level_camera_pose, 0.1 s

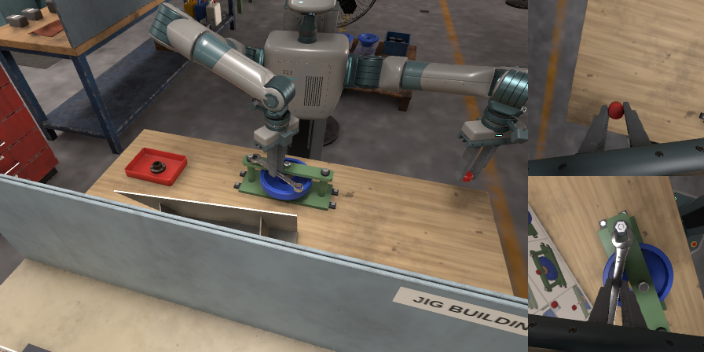R 28 682 721, 0 100 0, 73 0 68, 17. L 543 630 641, 0 100 0, -99 0 -11, 29. Base. Camera 813, -1 70 71, 100 1 0
R507671430500600500573500568017 L636658410500600500401500489029 B500500500

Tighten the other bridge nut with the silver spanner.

R505671428500600501581500558000 L636657410500600500401500489019
